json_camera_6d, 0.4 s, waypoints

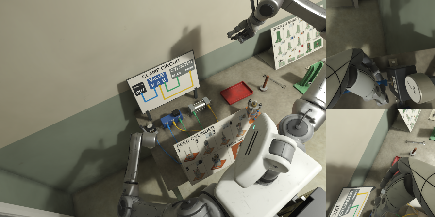R 322 -339 953, -70 34 63, 66 -3 75, 12, tips 16 30 122, 18 71 123, 7 47 80, -11 43 71. L -54 172 1286, 40 -31 86, 48 -73 -49, 0, tips 18 -39 121, 20 -62 123, 7 -48 68, -11 -47 60. Base. Camera 1990, -17 -55 -82
{"right": {"position": [0.322, -0.339, 0.953], "rotation": [-0.273, -0.941, 0.199, 0.656, -0.031, 0.754], "gripper": 0.012, "thumb": [0.016, 0.030, 0.122], "index": [0.018, 0.071, 0.123], "middle": [0.007, 0.047, 0.080], "ring": [-0.011, 0.043, 0.071]}, "left": {"position": [-0.054, 0.172, 1.286], "rotation": [-0.778, -0.612, 0.140, 0.485, -0.727, -0.486], "gripper": 0.000, "thumb": [0.018, -0.039, 0.121], "index": [0.020, -0.062, 0.123], "middle": [0.007, -0.048, 0.068], "ring": [-0.011, -0.047, 0.060]}, "base": [0.000, 0.000, 0.000]}

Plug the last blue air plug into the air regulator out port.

{"right": {"position": [0.321, -0.339, 0.953], "rotation": [-0.273, -0.941, 0.199, 0.657, -0.032, 0.753], "gripper": 0.012, "thumb": [0.016, 0.030, 0.121], "index": [0.018, 0.070, 0.123], "middle": [0.007, 0.047, 0.079], "ring": [-0.011, 0.043, 0.071]}, "left": {"position": [-0.059, 0.164, 1.292], "rotation": [-0.778, -0.612, 0.141, 0.484, -0.727, -0.486], "gripper": 0.000, "thumb": [0.020, -0.061, 0.112], "index": [0.023, -0.042, 0.112], "middle": [0.007, -0.048, 0.068], "ring": [-0.011, -0.046, 0.060]}, "base": [0.000, 0.000, -0.001]}
